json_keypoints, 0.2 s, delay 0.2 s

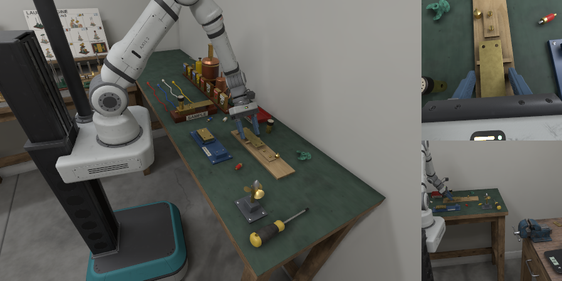R 558 -75 909, 13 -59 -79, -98 -20 -1, 60. Camera 200 -725 1426, 23 76 -61, 96 -26 3
{"arm": {"points": [542.4, -3.2, 1003.8, 597.3, -66.5, 908.9, 518.5, -82.8, 908.4]}}

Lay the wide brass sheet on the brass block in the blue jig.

{"arm": {"points": [542.2, -2.8, 1003.1, 576.3, -70.5, 908.2, 539.2, -78.2, 907.9]}}
